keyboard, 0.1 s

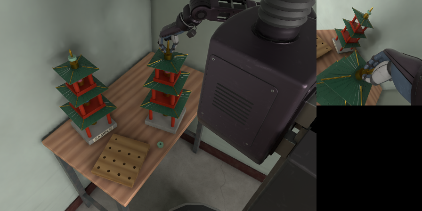R 36 523 762, 2 100 7, -96 -1 28, 11, tips 13 28 104, 19 51 105, 5 52 105, -8 36 47, -18 35 43. Base. Camera 1703, 0 74 68, 100 0 0

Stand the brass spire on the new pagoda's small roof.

> f2 x11 thumb 0 2 -1 index 0 -1 -1 middle 0 -1 -1
